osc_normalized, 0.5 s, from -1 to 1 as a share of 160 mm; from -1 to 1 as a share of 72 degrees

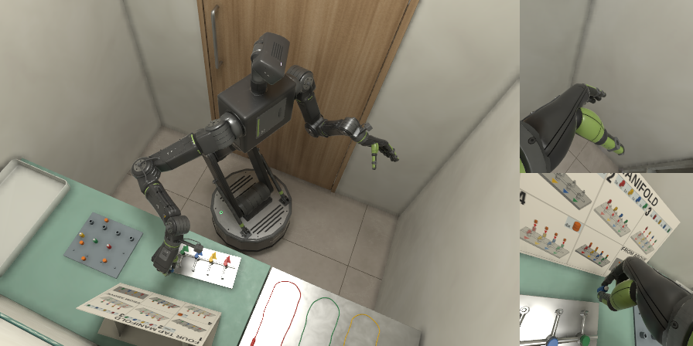R 263 -659 116, 0 -1 -100, 24 -97 1, 2, tips 17 35 124, 17 58 125, 7 45 63, -10 43 56, -22 42 51. L 521 278 184, 82 -30 -49, -29 -95 9, 96, tips 15 12 123, 21 -106 124, 4 -106 125, -13 -107 122, -28 -104 102. Base. Camera 757 -723 1542, -35 36 -86, 68 73 3

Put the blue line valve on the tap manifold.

[0.132, 0.314, -0.094, -0.019, 0.001, 0.229, 1.00, 0.000, 0.000, 0.000, 0.000, 0.000, 0.000, 0.000, 0.000, 0.000, 0.000, 0.000, 0.000, 0.000, 0.000, 0.000, 0.000, 0.000, 0.000, 0.000, 0.000, 0.000, -1.00, 0.000, 0.000, 0.000, 0.000, 0.000, 0.000, 0.000, 0.000, 0.000, 0.000, 0.000, 0.000, 0.000, 0.000, 0.000, 0.000, 0.000, 0.000]
